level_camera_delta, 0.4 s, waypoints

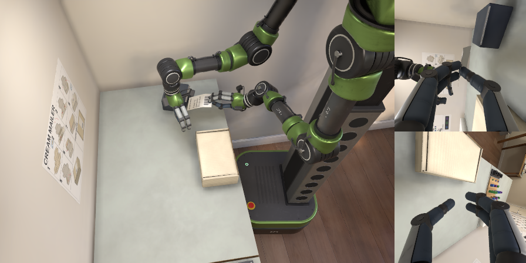R -66 997 674, 30 73 -61, 33 -68 -65, 19, tips 0 -19 146, 12 18 147, -12 17 146. L 49 1030 829, -99 8 14, 8 100 -1, 0, tips 0 6 146, 12 -6 147, -12 -7 146. Base. Camera 1180, -1 84 54, 100 1 0

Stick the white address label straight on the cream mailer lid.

R500500500500500500501t500500500i500500500m500500500 L542499400500486498500t500486493i500511495m500509496 B500500500
